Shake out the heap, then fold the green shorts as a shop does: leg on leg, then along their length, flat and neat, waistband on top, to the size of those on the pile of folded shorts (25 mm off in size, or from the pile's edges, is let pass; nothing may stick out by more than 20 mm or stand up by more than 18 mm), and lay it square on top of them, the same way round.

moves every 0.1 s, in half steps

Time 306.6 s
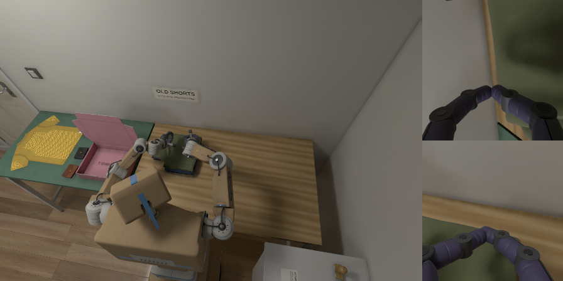C553 R457803488500550587600500500000t500486636i500491644e499746397 L421805488526559577481581444000t500506646i500492646e354786412

R517506512 L519502526
R516512514 L521504531
R518516515 L522508534
R520524514 L521514536
R518530513 L518516532
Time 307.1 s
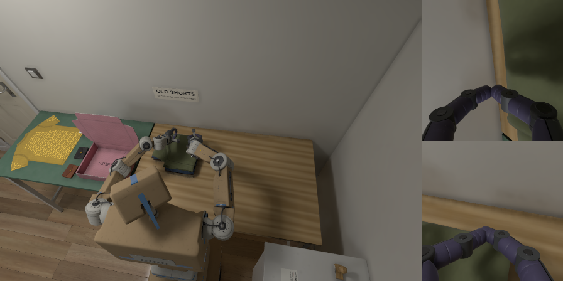C553 R461808492500550586600500500000t500486636i500491644e500749397 L426808498526559577481581444000t500506646i500492646e359782414

R514532508 L514518522
R509532504 L509518515
R505528502500502500500 L507516508
R503526499 L505514502
R503518499 L501512498
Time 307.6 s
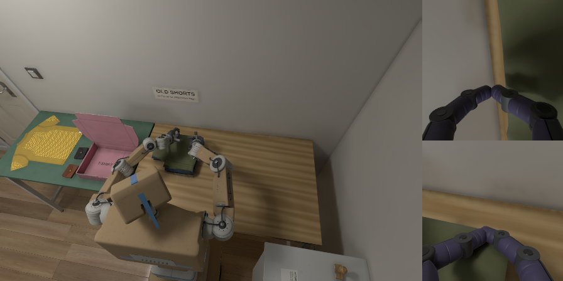C553 R462817494501550586600500499000t500486636i500491644e499755398 L428813501526559577481581445000t500506646i500492646e362782414

R503514497t500514497i500503381 L499510497
R502508496t500515498i500502381
Rt500516498i500501380
Rt500517498i500500380
Rt500517498
Rt500517498i500498379
hold
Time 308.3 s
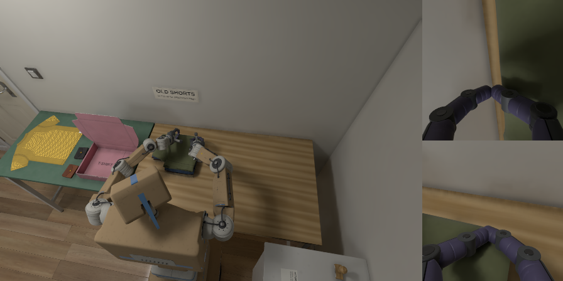C553 R463818494501550586600500499000t500490639i500495646e499756398 L428815501526558577481581445000t500506646i500492646e362782414

Rt500516497i500496378
R499496497t500514497i500497377 L500498496
Rt500512499i500502376
R500496496t500516497i500497376
Ri500495377
Ri500494376
Rt500516497i500493376
R502498496t500512498
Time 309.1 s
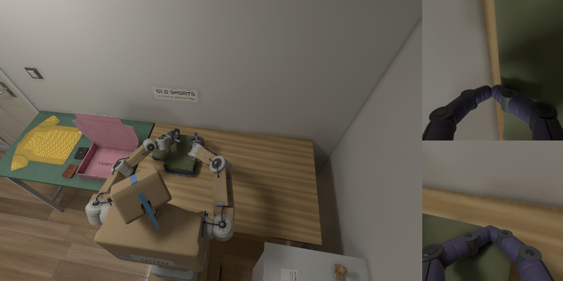C553 R462818494501550586600500499000t500491640i500496647e498756398 L428815501526558577481581445000t500506646i500492646e361783414

R502502496t500514498
R501504498t500514497
R501504498t500512498i500497375
R502504496t500513497i500507374
R502504496t500515496i500512373
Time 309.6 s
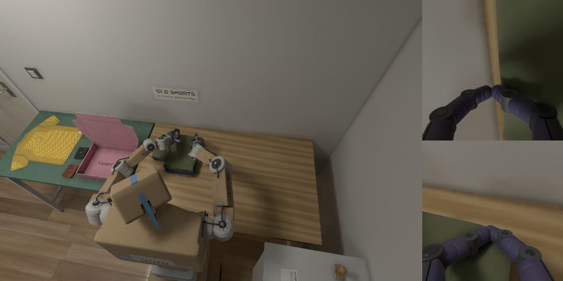C553 R462820494501550586600500499000t500491640i500496647e498757398 L428815501526558577481581445000t500506646i500492646e362783414

R502504496t500514497i500512372
R500502496t500515496
R502502496t500515497
R502504496t500513497
Rt500515496
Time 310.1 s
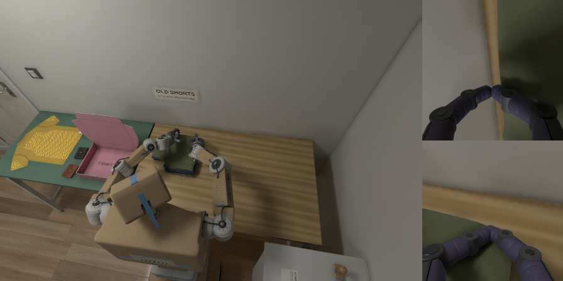C553 R462821494501550586600500499000t500491640i500497647e498758398 L428815501526558577481581445000t500506646i500492646e362783414

Rt500514497
hold
Rt500511498
Rt500515496
R501500498 L499498497
Rt500513497 L498502499
R502500496t500515496 L497504503
R502502496t500514497 L498504505499498502500
L498502505
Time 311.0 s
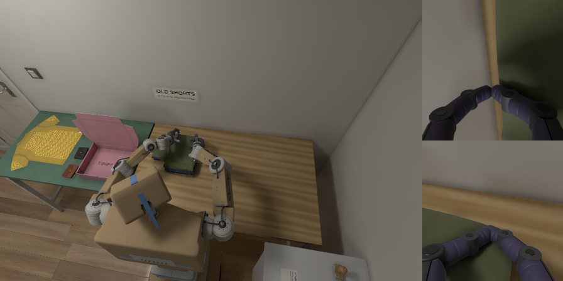C553 R462822494501550587600500499000t500492640i500497647e498759398 L427816502525559577481581444000t500506646i500492646e362782414

Rt500511498 L497500503500500500500t500490495i500514493
Rt500515496 Lt500479488i500530482
R500502496t500516495 Lt500471480i500540469
Rt500515496 L501498498
Rt500516495 Lt500472481i500540470
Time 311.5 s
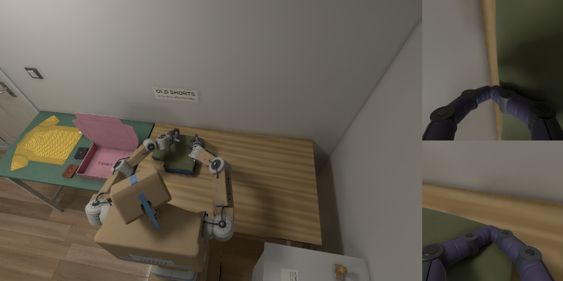C553 R462822494501550587600500499000t500492640i500497647e498759398 L427817503525559577481581444000t500503644i500494645e362782414

R502502496t500515496 L499496497
Rt500517497 L497498497
L493498497t500472482i500541470
R502504496t500522493 L490498498
Rt500522492 L487498500
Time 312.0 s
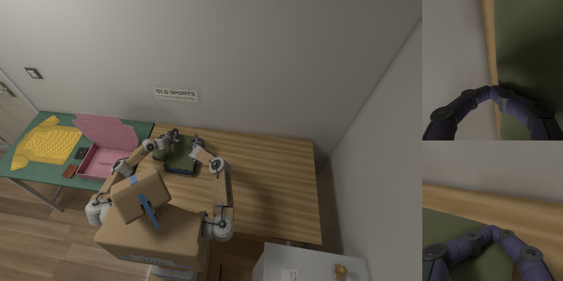C553 R462822494501550587600500499000t500494641i500499648e498759398 L425817503525559577481581444000t500503645i500493646e361783414

R502502496t500523492 L485498500t500472481i500541469
L480498500
Rt500521491 L476496500
L473496501
Rt500520491 L473498501
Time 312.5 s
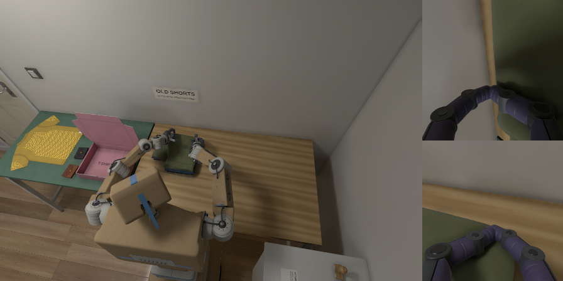C553 R462822494501550587600500499000t500497641i500501649e498759398 L418817504525559577481581444000t500503645i500493646e357783413

Rt500521490 L471498500
Rt500521491 L471496500
Rt500518492 L469496501
R503504497t500520490 L469498501
Rt500521490 L471498502
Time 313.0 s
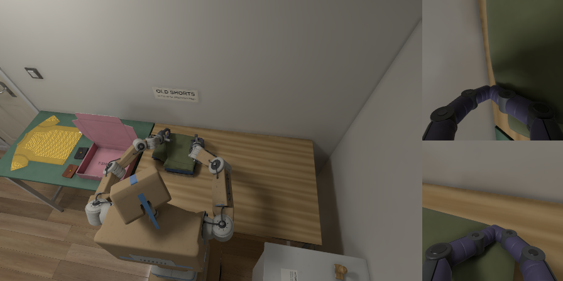C553 R462822494501550587600500499000t500497641i500502649e497759398 L410817505525559577481581444000t500503645i500493646e350784412

L471498502
Rt500517492 L473498501
Rt500520491 L476496500
L478496501
Rt500521490 L480498500
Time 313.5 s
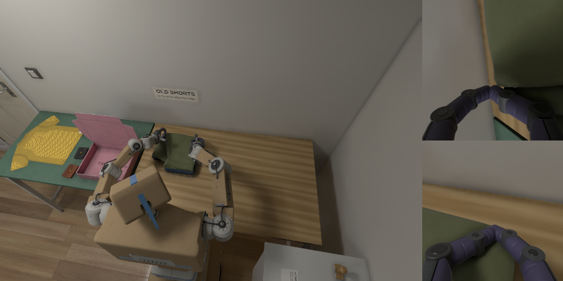C553 R462822494501550587600500499000t500497642i500502649e497759398 L403818506525559577481581444000t500503645i500493646e345785411

L483498499
Rt500518492 L487498499
Rt500520490 L492498498
Rt500521490 L494496499
hold
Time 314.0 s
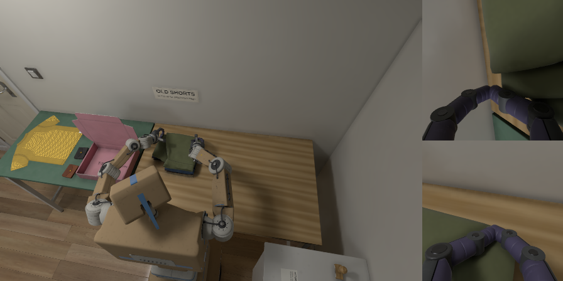C553 R462822494501550587600500499000t500497641i500502649e497759398 L400818506525559577481581444000t500503645i500493646e343785411

Rt500518492 L501496498
Rt500520491
hold
Rt500521490
hold
Rt500518492
Rt500520490
Rt500521490
hold
Rt500518492
Rt500520491
hold
Rt500521490
hold
Rt500518492
Rt500520490
Rt500521490
hold
Rt500518492
Rt500520491
hold
Rt500521490
hold
Rt500518492
Rt500520490
Rt500521490
L502494496
Rt500518492 L502488496
Rt500520491 L505482498
L510480498
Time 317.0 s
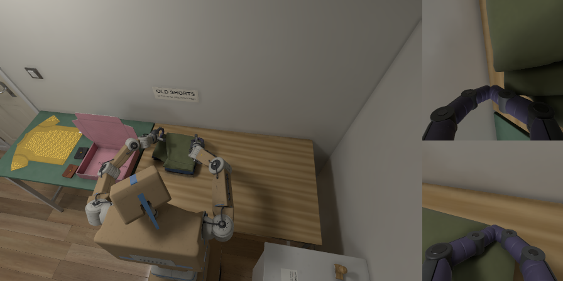C553 R462822494501550587600500499000t500497642i500502649e498759398 L400816506525559577481581444000t500503645i500493646e343784411

Rt500521490 L518478495
L527474493
Rt500518492 L541474492
Rt500520490 L552478491t500475483i500538472
Rt500521490 L567484489t500481488i500531480
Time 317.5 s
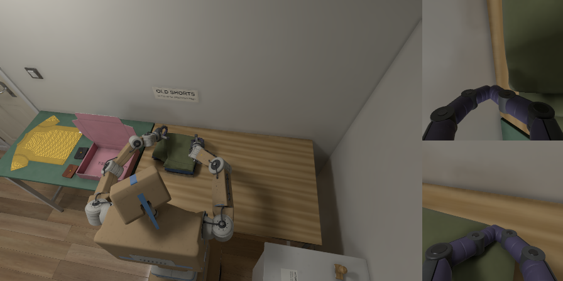C553 R462822494501550587600500499000t500497642i500502649e498759398 L409811505525559577481581444000t500503645i500493646e350782413

L575490486t500487492i500522487
Rt500518492 L573498485t500494496i500513494
Rt500520490 L568508487t500501499i500503499
Rt500520491 L555514490t500501499i500501499
Rt500521490 L542518490
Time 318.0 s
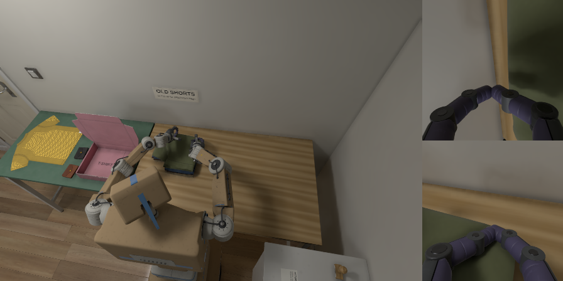C553 R462822494501550587600500499000t500497642i500502649e497759398 L427812503525559577481581444000t500506645i500493646e363781414

L527520493
Rt500518492 L516522494
Rt500520490 L509518495
Rt500521490 L504516495t500502501i500499502
L502510496t500501501i500500501
